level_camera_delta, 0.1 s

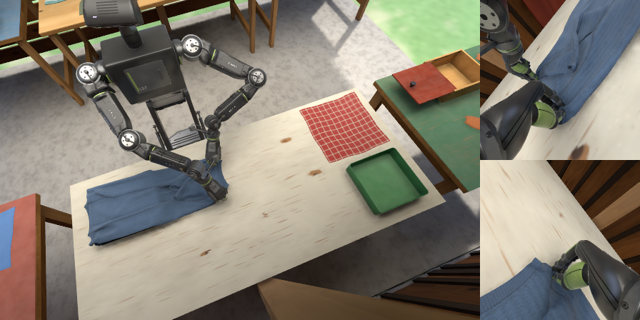R -135 1120 348, 1 100 1, 76 0 -65, 0, tips 15 35 125, 24 49 125, 6 49 124, -10 40 58, -21 40 52. L -191 1120 534, -1 100 -1, 8 1 100, 0, tips 14 -45 122, 19 -58 125, 1 -53 123, -10 -43 56, -22 -41 51. Base. Camera 1138, -4 90 43, 100 4 0

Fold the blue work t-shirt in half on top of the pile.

R499503500500500500500t506541478i493482491m498484489r500502498l500501499 L502505501501500499500t506471484i500520491m504513493r500500500l500500500 B500500500
